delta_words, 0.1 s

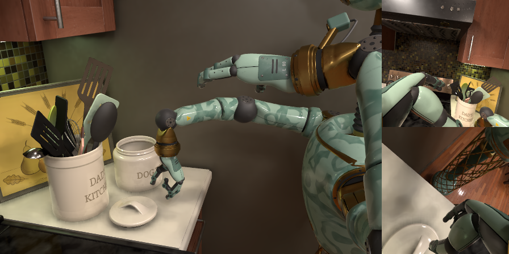R -84 452 717, -56 81 16, 74 58 -35, 27, tips 13 12 104, 13 67 105, 6 36 62. L 65 111 484, -31 50 81, 95 23 21, 81, tips 13 10 103, 18 -89 104, 3 -89 105. Camera 548, 0 36 93, 100 1 0

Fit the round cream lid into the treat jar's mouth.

R left 5 away 2 tipnear 5 cw 7 tipleft 2 open 1t500500500i500500500m500500500 L right 0 tipaway 0
